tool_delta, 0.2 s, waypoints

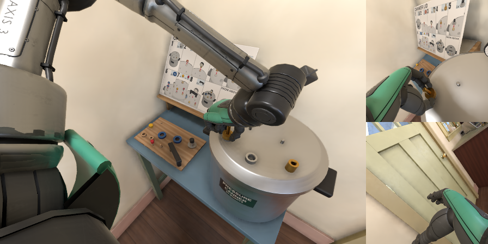R 549 324 -113, 41 16 90, 91 -6 -41, 96, tips 15 -12 123, 21 106 124, 4 106 125, -13 107 122, -28 104 102. L 95 320 290, 11 99 7, 50 0 -87, 22, tips 15 -30 124, 24 -67 126, 6 -66 125, -10 -40 64, -21 -40 57. Base. Head 38 38. Camera 606, -5 68 73, 100 7 0

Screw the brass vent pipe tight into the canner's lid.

R500500500500500500500 L500499500492501553485t502485495i499510498m500507497r500500497l501500498 B500500500
